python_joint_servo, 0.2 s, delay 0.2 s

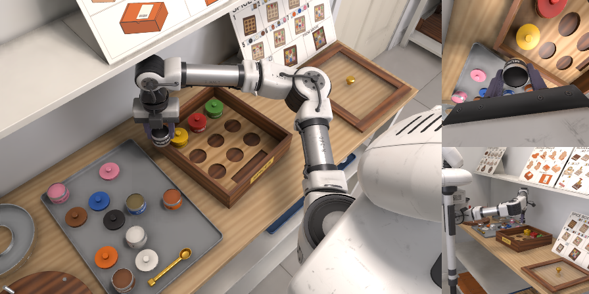R joints 51 101 -82 97 -78 96 -87, 756 -9 121, 1 1 -100, -71 -71 -1, 48. Torso joints 562. Base. Camera 205 351 967, 39 -42 -82, -73 -68 1
arm.servo_j([0.890, 1.757, -1.424, 1.696, -1.362, 1.677, -1.526])
arm.gripper.move(0.048)
torso.move(0.562)
base.move(0.000, 0.000, 0.000)

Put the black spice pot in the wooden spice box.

arm.servo_j([1.118, 1.735, -1.386, 1.906, -1.343, 1.680, -1.541])
arm.gripper.move(0.038)
